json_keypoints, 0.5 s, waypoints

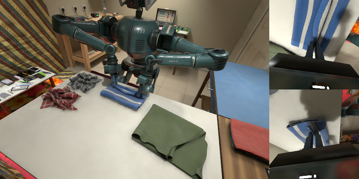R 336 -1 797, 31 28 -91, -95 17 -27, 10. L 352 170 798, 27 -11 -96, -96 1 -28, 8. Base. Camera 889 336 1275, -73 -27 -62, -40 91 7
{"right": {"points": [299.4, -35.4, 906.3, 350.2, -3.7, 801.3, 322.2, 1.2, 793.4]}, "left": {"points": [319.6, 182.3, 912.7, 338.8, 169.7, 794.1, 366.0, 169.5, 801.9]}, "base": [0.0, 0.0, 0.000]}

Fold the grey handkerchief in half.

{"right": {"points": [298.0, -35.6, 906.2, 352.2, -4.2, 801.2, 307.1, 3.0, 790.5]}, "left": {"points": [319.9, 178.1, 913.7, 323.3, 169.6, 791.8, 369.0, 168.7, 802.1]}, "base": [-0.1, -0.1, -0.001]}
